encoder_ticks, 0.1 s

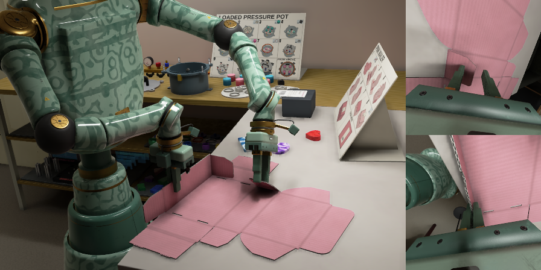R joints 55 25 -83 100 86 -105 17, 379 -77 834, 0 0 -100, 100 1 0, 3. L joints 77 17 -108 59 116 -44 48, 570 57 838, 16 -44 -89, 3 -90 44, 40. Torso joints 383. Base. Camera 1154 -1006 1480, -54 75 -38, 83 55 -8
2679,2329,1102,3191,3024,857,2240,3,2926,2243,821,2718,3371,1548,2596,40,383,0,0,2048

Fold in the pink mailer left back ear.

2669,2328,1103,3180,3010,874,2220,0,2969,2222,773,2714,3356,1480,2673,30,382,0,0,2048
